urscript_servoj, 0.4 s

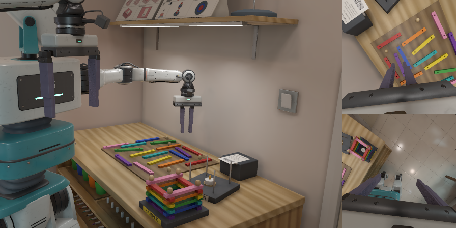R joints 137 31 -99 101 -47 98 -110, 356 -110 406, 0 0 -100, 0 -100 0, 128. L joints 97 103 -97 70 -88 90 -81, 251 714 138, 3 -5 -100, -75 -66 1, 27. Torso joints 384. Base. Camera 925 -667 572, -47 85 -23, 87 49 3
servoj([2.3983, 0.5339, -1.7344, 1.7572, -0.8256, 1.7077, -1.9250]) # right
rq_move(0) # right
servoj([1.6885, 1.7927, -1.6868, 1.2245, -1.5406, 1.5629, -1.4123]) # left
rq_move(201) # left
set_torso([0.384])
set_base([0.000, 0.000, 0.0000])

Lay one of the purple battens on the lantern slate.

servoj([1.5896, 1.7618, -1.8909, 1.1277, -1.4391, 1.3003, -1.2911]) # left
